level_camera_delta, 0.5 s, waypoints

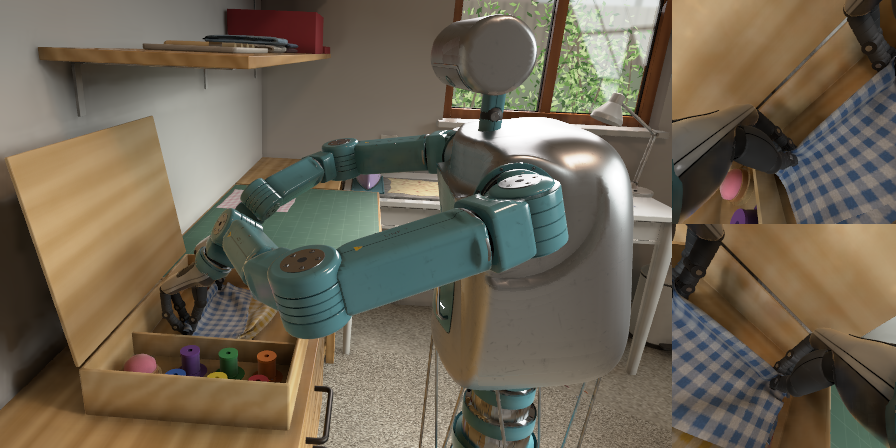R -249 495 1010, 0 100 0, -100 0 6, 0, tips 16 38 125, 25 48 125, 8 49 126. L -260 495 832, 0 100 0, 100 0 -6, 0, tips 15 -37 125, 24 -48 125, 5 -48 126. Base. Camera 532, 1 32 95, 100 -4 0

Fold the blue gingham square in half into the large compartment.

R498500501500497498500t501520493i496491496m498491495 L504500501500497498500t502481493i497507497m500508495 B500500500
